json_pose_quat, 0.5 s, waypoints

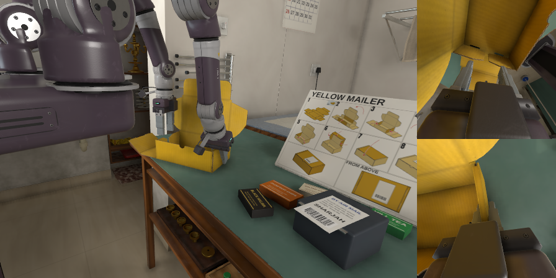R 504 -106 23, 48 13 -87, 26 -97 0, 14. L 435 121 94, 1 0 -100, -93 -37 -1, 60. Base. Camera -98 -565 328, 72 63 -30, 67 -75 4
{"right": {"position": [0.504, -0.106, 0.023], "rotation": [0.035, -0.958, -0.125, -0.257], "gripper": 0.014}, "left": {"position": [0.435, 0.121, 0.094], "rotation": [0.002, -0.828, 0.561, -0.002], "gripper": 0.060}, "base": [0.000, 0.000, 0.000]}

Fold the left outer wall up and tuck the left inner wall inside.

{"right": {"position": [0.505, -0.108, 0.015], "rotation": [0.034, -0.956, -0.125, -0.265], "gripper": 0.011}, "left": {"position": [0.414, 0.218, 0.090], "rotation": [0.002, -0.985, 0.171, -0.003], "gripper": 0.009}}
